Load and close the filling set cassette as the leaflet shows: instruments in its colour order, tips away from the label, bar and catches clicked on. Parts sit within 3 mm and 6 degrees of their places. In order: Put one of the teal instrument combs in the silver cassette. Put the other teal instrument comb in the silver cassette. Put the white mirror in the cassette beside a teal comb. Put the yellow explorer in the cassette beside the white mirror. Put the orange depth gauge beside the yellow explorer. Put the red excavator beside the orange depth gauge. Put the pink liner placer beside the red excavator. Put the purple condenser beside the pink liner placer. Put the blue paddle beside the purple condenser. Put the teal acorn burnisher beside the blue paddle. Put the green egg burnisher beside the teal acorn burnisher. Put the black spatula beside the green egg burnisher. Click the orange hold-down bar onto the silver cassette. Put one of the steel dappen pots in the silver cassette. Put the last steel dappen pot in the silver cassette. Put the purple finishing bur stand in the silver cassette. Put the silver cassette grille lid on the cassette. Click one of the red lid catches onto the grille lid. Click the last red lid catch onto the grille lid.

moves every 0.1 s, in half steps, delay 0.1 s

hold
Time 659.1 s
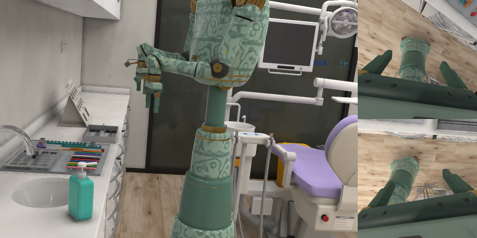C511 R456572764500600500464500593110e515525807 L476582690501600500463500593110e545526672

R500498500 L500498500
Re500508500 Le501508502
R500500500 L500500500
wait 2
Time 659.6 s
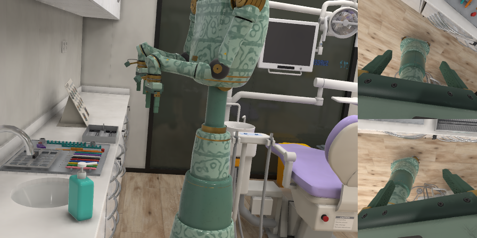C511 R456572764500600500464500593110e515526807 L476582690501600500463500593110e546527673

hold
R476500491500504500460 L509502464499504503500
R450500483500508500460 L518504429500508507500
R437498477500510500460 L523508402499510510500
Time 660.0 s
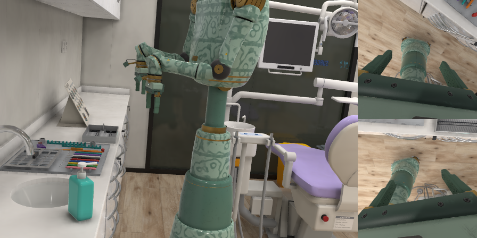C511 R453572764500600500466500594090e513526806 L477582685499600500465500594110e547527671

R437498477500510500460 L524510397499510510500
R435498478500510500463 L527510397496510509500
R437498480501510502500 L531508400496510509500
R439498481499510503500 L534506402499510510500
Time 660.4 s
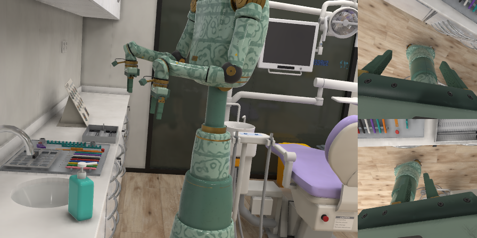C511 R439572759501600500473500596028e502525798 L482584664492600498472499596110e557528657

R438498482498510501500 L538508400499510510500
R437498480498510501500 L541508401497510511500
R435498478501510502500 L543508401497510511500
R437500480501510502500 L548508406499510510500
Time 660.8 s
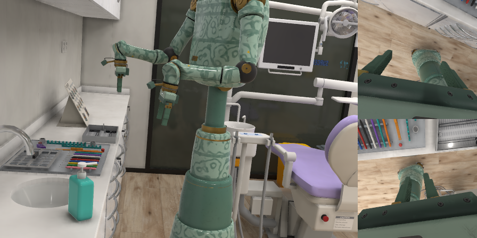C511 R426572755501600500480500598028e491522791 L490585643484599498480499598110e569525642

R437500480499510503500 L552508408499510510500
R437498480499510503500 L556508410497510511500
R439498481498510501500 L558506414496510509500
R442498481500510500500 L562506416498510508500
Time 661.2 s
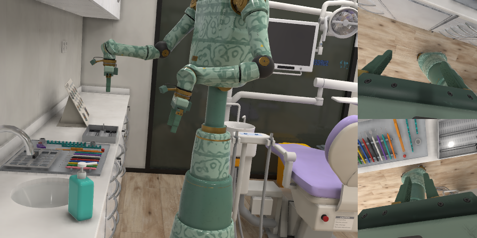C511 R413572750501600500487500599028e479515783 L501587624476597498487499599110e583518630

R447498483501508502500 L564508417499510510500
R468498489499506503500 L567508418499508510500
L565506421498508508500
R499500503 L558504433498508508500
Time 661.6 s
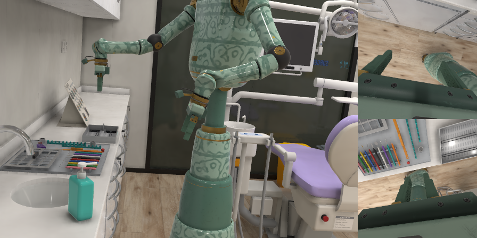C511 R404572747501600500493500600028e470506776 L514588606470595499494499600110e595508621

L545502450497506507500e528474485
L525502471498504504500e517490494
hold
L502500499500500500500
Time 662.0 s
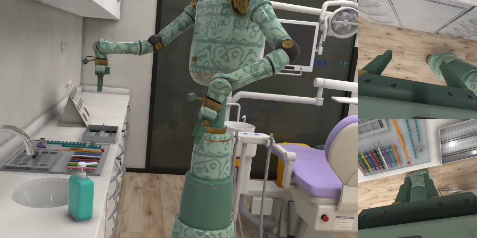C511 R404572748500600500493500600028e470507776 L522589597466594499499500600110e601502617

hold
hold
L501498502
R500498500e499506503 Le503502498
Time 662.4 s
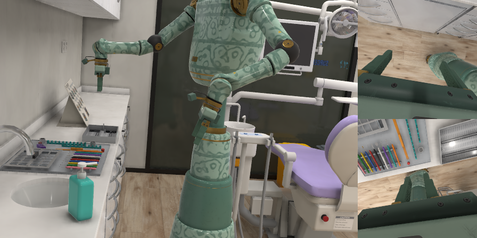C511 R404572748500600500493500600028e470507776 L522589597466594499498500600110e601502617

Re499516503 Le504506495
R500498500e502524503 Le507508491
Re501528502 Le507508489
Re501532502 Le509510488
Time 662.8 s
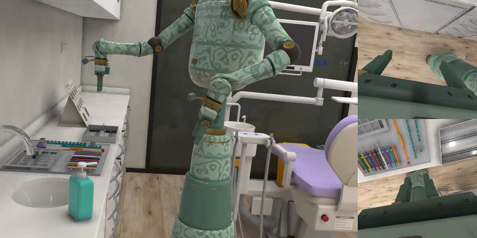C511 R404572747500600500493500600028e470510777 L522589598466594499498500600110e602503616

R501498502e501536502 L500498500e510510485
Re500540500 Le510510485
Re499540498 L500498500e509510483
Re498538497 Le509510483
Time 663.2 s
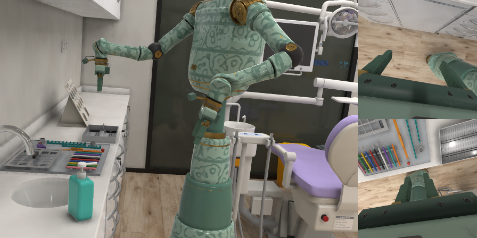C511 R404572748500600500493500600028e471517777 L522589598466594499498500600110e604505614

Re496538498 Le507510484
Re495538496 Le507510484
Re496538493 L502500499e507508484
Re497538490 Le507508484
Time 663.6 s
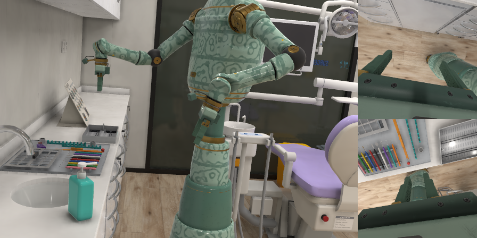C511 R404572748500600500493500600028e470525777 L522589598466594499498500600110e605507610

Re496536489 Le505508485
R500500500e494534487 Le503508486
Re494534487 L500500500e504510488
Re496528489 Le505510492
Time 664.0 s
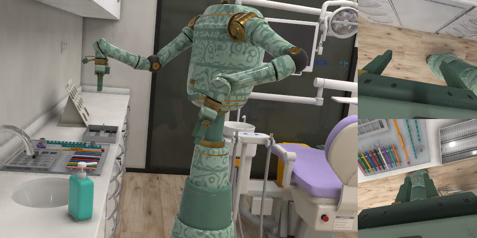C511 R404572748500600500493500600028e470533775 L522589597466594499498500600110e607509607

Re497522490 Le504510495
R500500500e498514492 Le503508498
Re499510494 L501502502
hold
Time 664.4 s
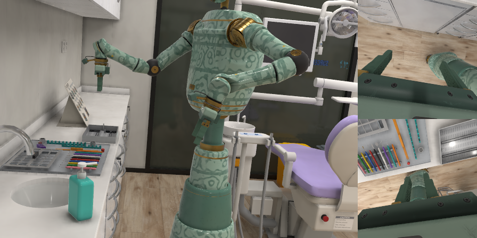C511 R404572748500600499493501600028e469539773 L522589598466594499499500600110e608511606

hold
hold
Re495500515
Re486494539
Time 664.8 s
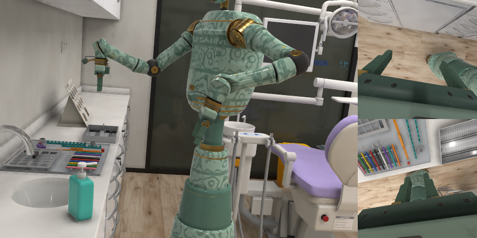C511 R404572748500600500493500600028e469539772 L522589598466594499499500600110e608511606

R500500500e479484555
R501500502500498500500e478476560
Re477470558
R502500499e475466555
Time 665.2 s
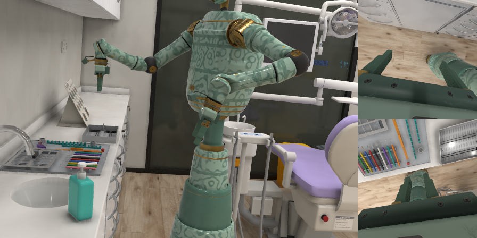C511 R404572748500600500492499600028e465536782 L522589598466594499499500600110e608512606

Re476462549
R503500501e476456545
R501500502499500498500e477452539
Re478452534
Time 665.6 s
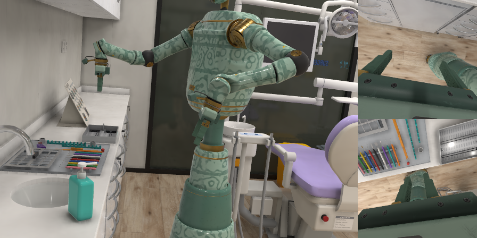C511 R404572747500600501492499600028e460528792 L522589598466594499499500600110e608511606

R501500502e480452529
Re482450525
Re482448520
R503500501e483448515
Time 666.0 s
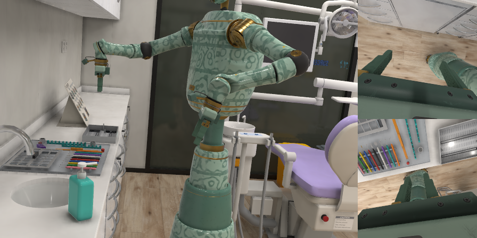C511 R404572748500600501492499600028e456518798 L522589598466594499499500600110e608511606

Re483446510
Re485446507
Re489460502
hold
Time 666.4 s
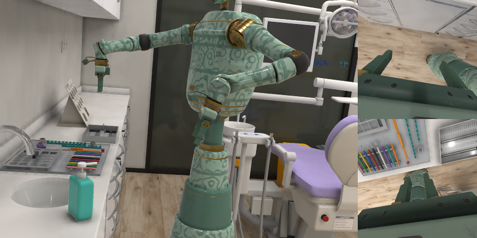C511 R404572748500600500492500600028e453507800 L522589598466594499499500600110e608512606

hold
R501500502
hold
hold
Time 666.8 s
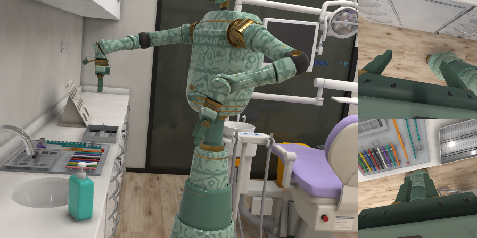C511 R404572748500600500492500600028e452505801 L522589598466594499499500600110e608511606

R500498500
Re498500501 Le502502499
L500498500
Re498508504 Le504510500
Re498510504 Le505514501
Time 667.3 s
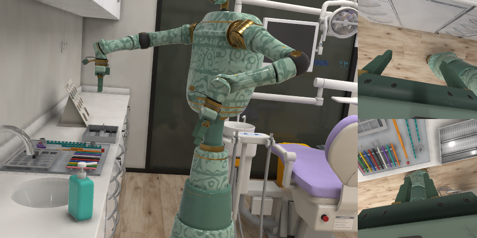C511 R404572748500600500492500600028e452505801 L522589598466594499499500600110e608512606

Re498514504 Le507518503
R500496500e498512504 Le505518501
Re496516505 Le508524502
Re496516505 Le508528502
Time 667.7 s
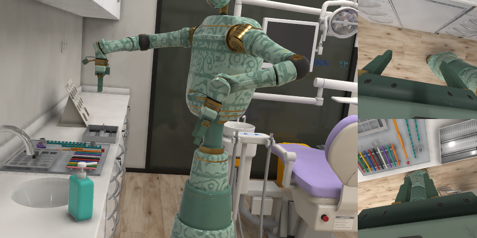C511 R404572748500600500492500600028e452507802 L522589598466594499499500600110e609515606

Re496518505 L500498500e507530503
Re496518505 Le507534503
Re496522505 Le508538505
Re495520503 Le507536503
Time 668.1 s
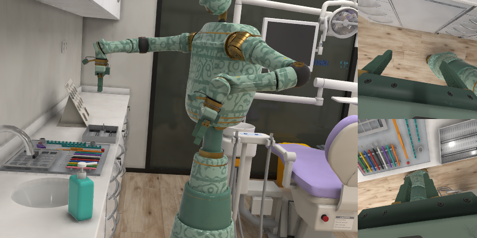C511 R404572748500600500492500600028e451511803 L522589598466594499499500600110e611522607

Re495520503 Le504534502
Re497520502 Le503536501
R500498500e497520502 L500498500e503536501
Re497520502 Le503536501
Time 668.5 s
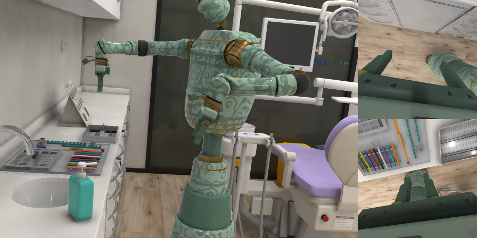C511 R404572748500600500492500600028e450515804 L522589598466594499499500600110e612529608

Re496520500 L500500500e500536500
Re496520500 Le499534498
Re496520500 Le499536498
Re496520500 Le499536498
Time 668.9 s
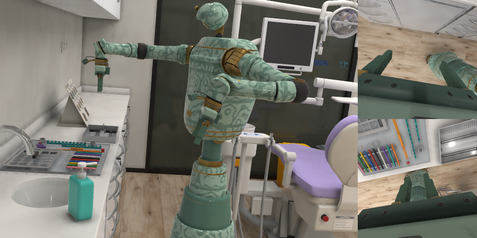C511 R404572748500600500492500600028e449520805 L522589598466594499499500600110e612537608

Re496520500 L500500500e496534498
Re496520500 Le496532498
R500500500e495518499 Le496532498
Re495518499 Le495532496
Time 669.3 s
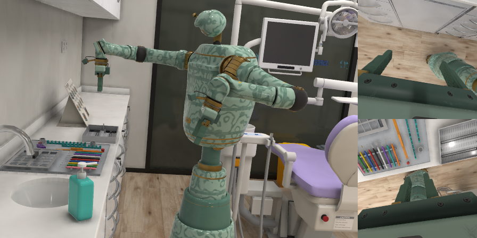C511 R404572748500600500492500600028e448524805 L522589598466594499499500600110e612544608

Re495520499 L500502500500498500500e495534496
Re495518499 Le495530496
R499500503 L500500500e493524497
Re497510499 Le496516498
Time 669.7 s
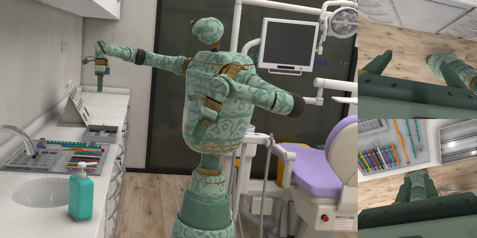C511 R404572747500600500492500600028e447528805 L522589598466594499498500600110e611551607

hold
R502502499e498506497 Le496508498
hold
hold
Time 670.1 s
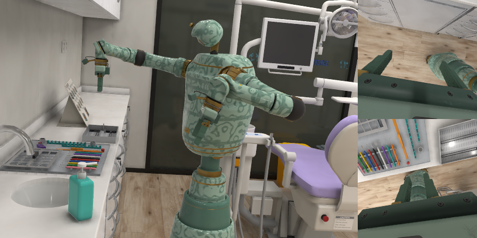C511 R404572748500600500492500600028e447529805 L522589598466594499498500600110e611554607

hold
hold
hold
R500506500 L500506500
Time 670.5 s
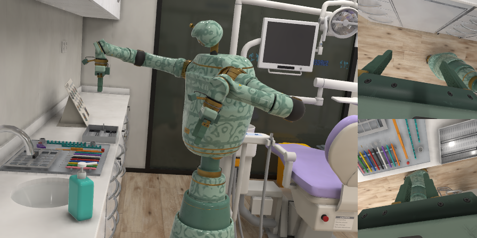C511 R404572748500600500492500600028e447529805 L522589598466594499498500600110e610554607

R500516500e497510499 L500516500e497520499
R500530500e496520500 L500528500e496538500
R498542501502502499500e494532501 L500540500502500499500e494550501
R498548501e495538503 L499548498e495552503
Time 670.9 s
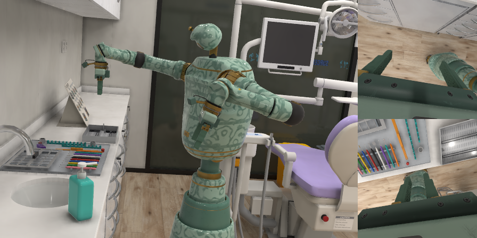C511 R404577748500600500492500600028e447532805 L522593598466594499498500600110e610558607

R500558500499500498500e493544504 L500558500e499554505
R500556500e491546505 L501556502e499554505
R500548500e491544505 L501548502e498550504
R501546502e491544505 L500546500e498550504
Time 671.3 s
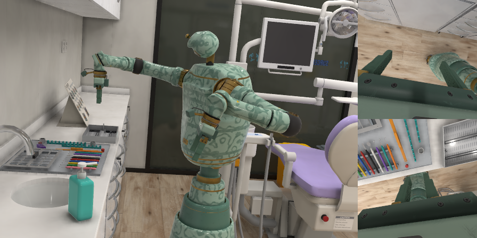C511 R404589747501600500493500600028e445541806 L521605597466594500498500600110e610569608

R501544502e491542505 L500546500e498550504
R500548500e490546503 L500548500e496550505
R500546500e490544503 L500546500e499548505
R500544500e490542503 L500544500e498546504
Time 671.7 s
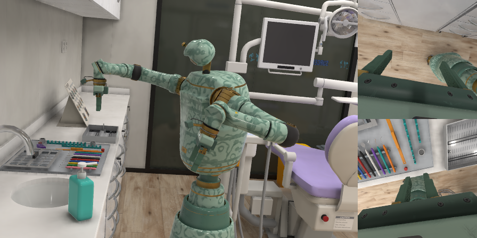C511 R404598747501600500493500600028e443550807 L521615597466594500498500600110e609580609

R501546502e491542505 L501544502e499546505
R503546501e491544505 L501544502e499546505
R503546501e489544504 L503546501e498546508
R501542502e490544503 L502546499e500546507
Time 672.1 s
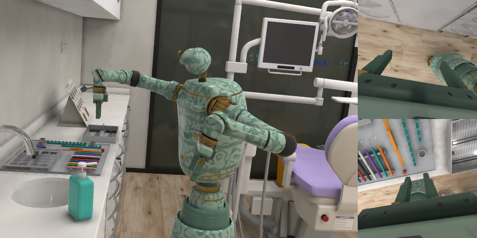C511 R404608747501600500492500600028e442559809 L521624598466594500498500600110e609590610

R501538502e491540505 L500540500e500542507
R503528501e493530504 L501530502e499530505
R503516501e495520503 L503518501e502520503
Le501510502
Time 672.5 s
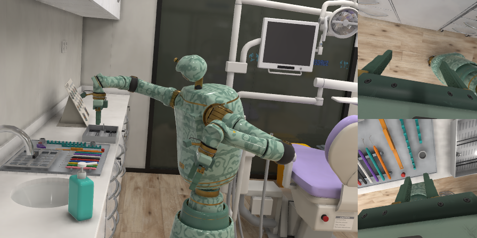C511 R404616748501600500492500600028e440567810 L522632598466594500498500600110e609598612

hold
hold
R503502501
hold
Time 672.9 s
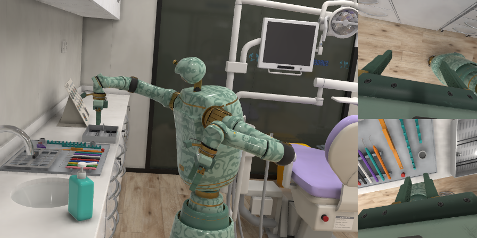C511 R404615748501600500493500600028e440568810 L522632598466594500498500600110e609599612

R493502497501500502500
R467500487
R441500480
R434502476
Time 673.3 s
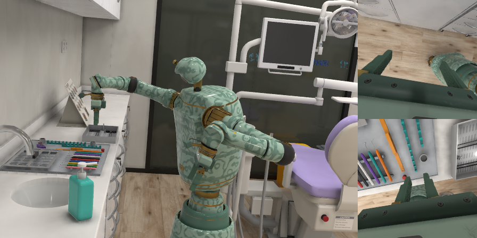C511 R400615746500600500493500600028e439568808 L522632598466594500498500600110e609599612

R446502481
R470498490
hold
hold
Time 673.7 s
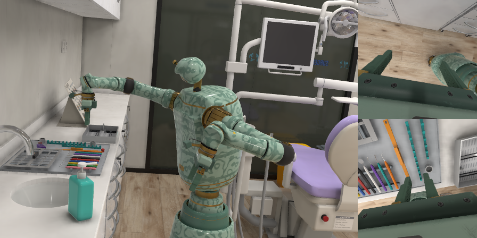C511 R391616743501600500493500600028e435569799 L522632597466594500498500600110e609599612

R500500500
R503504505
R517516525500498500500
R533528548 L501498502498500501500
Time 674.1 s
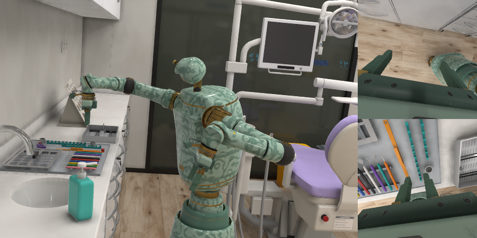C511 R391616744500600500492500600028e435569800 L522633597466594500498500600110e609599612

R545536564498496501500
R549538566500496500500
R543534556499496498500
R531526540
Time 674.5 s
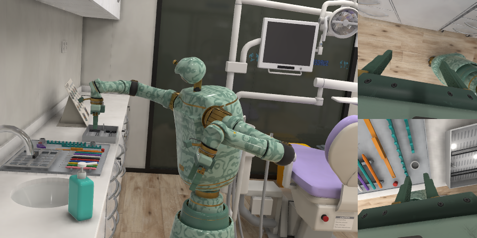C511 R400624756499600500490500599028e441573814 L522632598466594499498500600110e609599612

R516514523
hold
hold
hold
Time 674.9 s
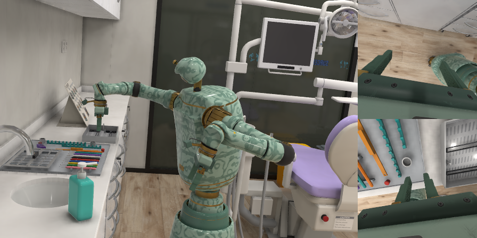C511 R403627760500600499489501599028e444576820 L522632598466594499498500600110e609599612

B502501500
B506505499
B513510497
B519515496
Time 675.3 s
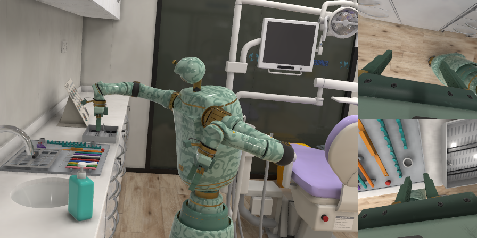C511 R402627759500600499489501599028e443575819 L520632596466594499498501600110e608599611

B523518495
B525520495
B526521495
B524519495
